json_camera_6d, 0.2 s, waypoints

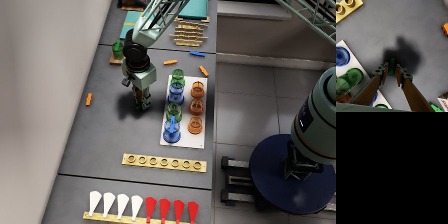R -111 -46 1380, 0 55 83, -69 -61 40, 28. Base. Camera 1979, 0 -55 -84
{"arm": {"position": [-0.111, -0.046, 1.380], "rotation": [-0.728, 0.571, -0.379, -0.686, -0.608, 0.401], "gripper": 0.028}, "base": [0.000, 0.000, 0.000]}

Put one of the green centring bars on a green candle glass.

{"arm": {"position": [-0.111, -0.045, 1.382], "rotation": [-0.727, 0.570, -0.382, -0.686, -0.608, 0.399], "gripper": 0.013}, "base": [0.000, 0.000, 0.000]}
